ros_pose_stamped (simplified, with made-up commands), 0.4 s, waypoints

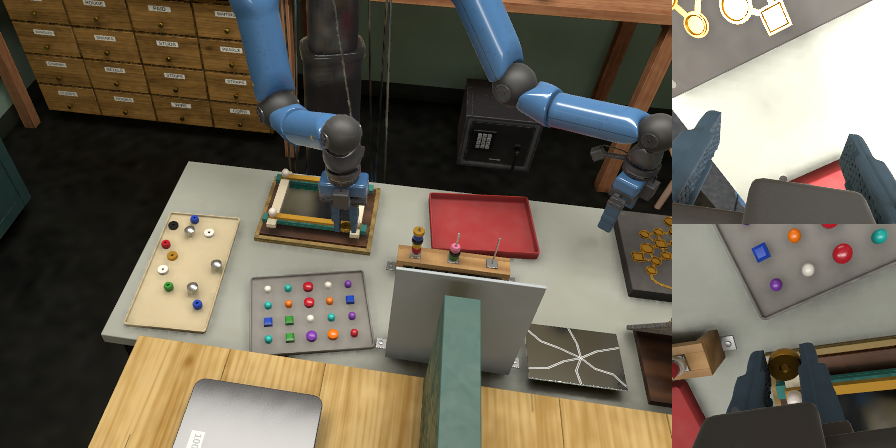R 499 -73 157, 11 3 -99, -32 -94 -7, 25. L 548 529 137, 0 0 -100, 57 -82 0, 94. Base. Camera 1338 -244 1078, -67 12 -73, 17 99 0
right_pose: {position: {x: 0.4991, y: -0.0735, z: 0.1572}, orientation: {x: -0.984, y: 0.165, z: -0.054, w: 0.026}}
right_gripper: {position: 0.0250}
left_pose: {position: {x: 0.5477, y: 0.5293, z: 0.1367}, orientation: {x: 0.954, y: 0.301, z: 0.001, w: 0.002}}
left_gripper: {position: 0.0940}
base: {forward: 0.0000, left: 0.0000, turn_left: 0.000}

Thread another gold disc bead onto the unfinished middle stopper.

right_pose: {position: {x: 0.5215, y: 0.0273, z: 0.1681}, orientation: {x: -0.986, y: 0.165, z: -0.023, w: 0.020}}
right_gripper: {position: 0.0167}
left_pose: {position: {x: 0.5477, y: 0.5294, z: 0.1366}, orientation: {x: 0.954, y: 0.301, z: 0.001, w: 0.002}}
